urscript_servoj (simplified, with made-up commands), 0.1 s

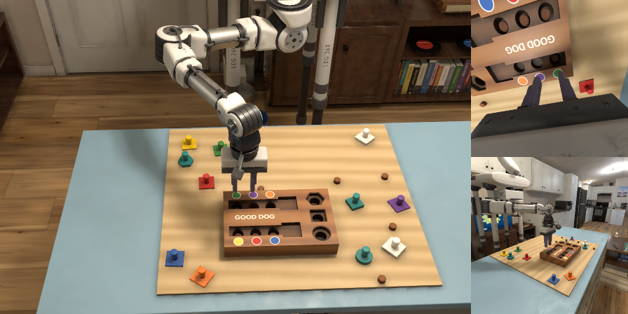R joints 71 98 -88 107 98 -89 36, 701 -145 100, 1 0 -100, 0 -100 0, 34. Torso joints 612. Base. Camera 1590 -194 1093, -71 2 -71, 3 100 0
servoj([1.2473, 1.7045, -1.5401, 1.8695, 1.7026, -1.5543, 0.6235])
rq_move(177)
set_torso([0.612])
set_base([0.000, 0.000, 0.0000])

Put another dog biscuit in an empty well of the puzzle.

servoj([1.2836, 1.7076, -1.5287, 2.0157, 1.7119, -1.5483, 0.7335])
